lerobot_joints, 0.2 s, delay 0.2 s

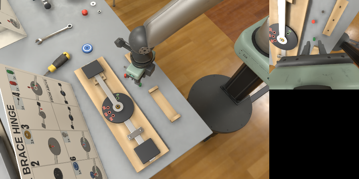R joints 9 38 -11 99 10 44 40, 554 -163 67, 0 0 -100, -91 -41 0, 27. Torso joints 518. Camera 790 146 791, -24 -35 -90, -83 56 1
{"j1.pos": 9.5, "j2.pos": 38.4, "j3.pos": -11.0, "j4.pos": 98.6, "j5.pos": 10.1, "j6.pos": 43.8, "j7.pos": 40.4, "grip.pos": 25, "t1.pos": 518.0}

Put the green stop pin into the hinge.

{"j1.pos": 9.6, "j2.pos": 39.0, "j3.pos": -10.9, "j4.pos": 98.6, "j5.pos": 10.2, "j6.pos": 43.2, "j7.pos": 40.4, "grip.pos": 25, "t1.pos": 518.0}
